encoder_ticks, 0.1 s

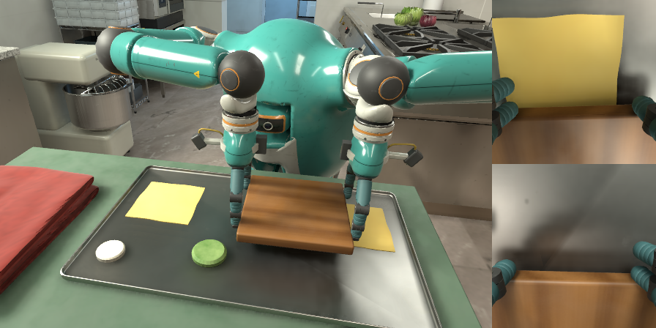R joints 127 24 -75 88 99 -91 -117, 424 115 46, 1 0 -100, -87 -49 0, 100, tips 0 -59 146, 12 58 146, -12 58 147. L joints 70 108 -30 139 -71 86 76, 337 310 49, 0 1 -100, 94 33 0, 100, tips 0 60 145, 12 -58 146, -12 -57 147. Torso joints 374. Camera 865 404 427, -73 -46 -50, -54 84 2
3487,2318,1190,3052,3176,1017,714,100,0,-59,146,12,58,146,-12,58,147,2844,3280,1708,3626,1240,3028,2916,100,0,60,145,12,-58,146,-12,-57,147,374

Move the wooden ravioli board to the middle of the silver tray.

3468,2379,1202,3116,3180,1015,718,101,0,-61,145,12,58,146,-12,56,147,2912,3122,1715,3634,1211,3132,3039,102,0,61,145,12,-58,147,-12,-58,146,374
